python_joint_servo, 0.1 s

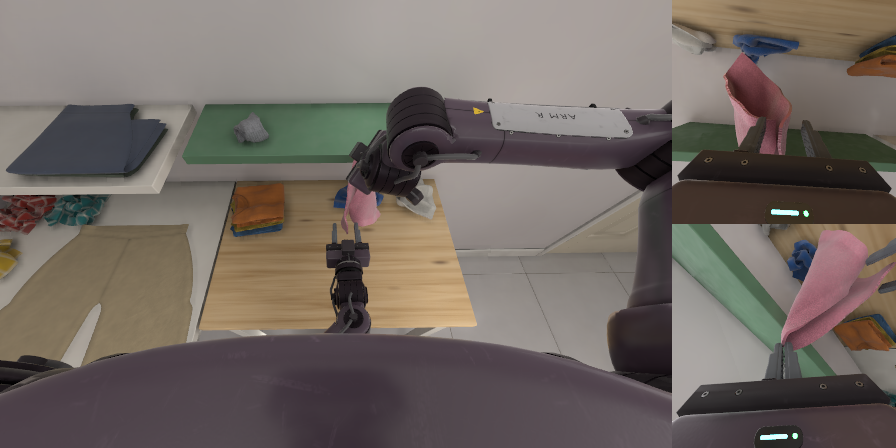R joints 94 35 -94 120 -74 -48 112, 542 -64 408, 78 9 -61, -55 56 -62, 2. L joints -11 -7 -47 84 49 6 -2, 488 -29 192, 98 3 -18, -3 100 0, 50. Torso joints 905. Base. Head 0 58. Camera 124 -2 801, 53 0 -85, 0 -100 0
right.servo_j([1.649, 0.606, -1.636, 2.100, -1.298, -0.846, 1.952])
right.gripper.move(0.002)
left.servo_j([-0.200, -0.124, -0.819, 1.463, 0.854, 0.102, -0.035])
left.gripper.move(0.050)
torso.move(0.905)
base.move(0.000, 0.000, 0.000)
head.move(-0.001, 1.013)

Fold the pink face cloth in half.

right.servo_j([1.649, 0.605, -1.636, 2.100, -1.299, -0.848, 1.955])
right.gripper.move(0.001)
